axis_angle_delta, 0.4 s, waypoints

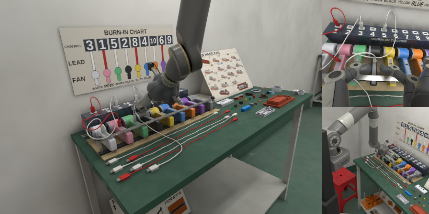R 686 -168 109, 65 -35 -67, -44 -90 4, 20, tips 0 -23 158, 30 124 157, 0 20 160, -30 125 157. Base. Camera 325 423 341, 45 -83 -33, -89 -45 -7

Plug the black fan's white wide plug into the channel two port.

position: -5.7 4.6 3.2; rotation: 0.80 0.05 -0.59 12.6; gripper: 5.1; thumb: 0.0 -1.6 0.2; index: 0.0 0.0 0.0; middle: 0.0 1.6 0.3; ring: 0.0 0.0 0.0
base: 0.0 0.0 0.0
